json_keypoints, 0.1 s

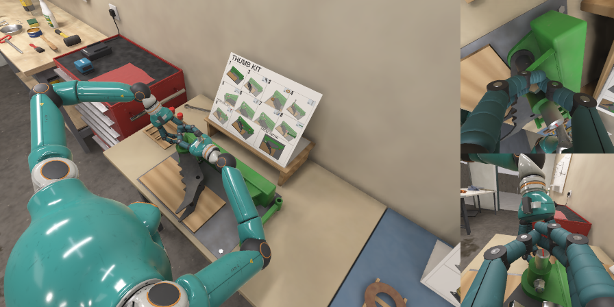R 452 212 216, -1 100 0, 98 1 19, 0, tips 0 -3 144, 12 4 147, -12 6 146. L 473 271 128, 24 -43 -87, 84 -36 40, 0, tips 0 9 144, 12 3 141, -12 -17 147. Base. Camera 60 -404 900, 48 44 -75, 68 -73 0
{"right": {"points": [453.2, 92.4, 216.2, 442.3, 212.3, 213.8, 461.9, 212.5, 217.6], "thumb": [0.0, -2.8, 143.7], "index": [11.5, 4.4, 147.5], "middle": [-11.5, 6.3, 146.5]}, "left": {"points": [443.9, 322.2, 232.4, 481.1, 267.6, 131.7, 464.2, 274.8, 123.6], "thumb": [0.0, 8.7, 143.5], "index": [11.5, 3.0, 141.5], "middle": [-11.5, -16.6, 146.7]}, "base": [0.0, 0.0, 0.000]}

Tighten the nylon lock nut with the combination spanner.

{"right": {"points": [491.9, 92.7, 215.3, 481.8, 212.7, 216.6, 501.3, 212.7, 211.9], "thumb": [0.0, -2.0, 143.1], "index": [11.5, 2.3, 146.3], "middle": [-11.5, 5.0, 145.9]}, "left": {"points": [436.2, 322.9, 230.0, 480.8, 268.2, 132.4, 464.7, 275.4, 123.0], "thumb": [0.0, -12.2, 131.6], "index": [11.5, 12.3, 135.7], "middle": [-11.5, 9.4, 134.8]}, "base": [0.0, 0.1, 0.000]}
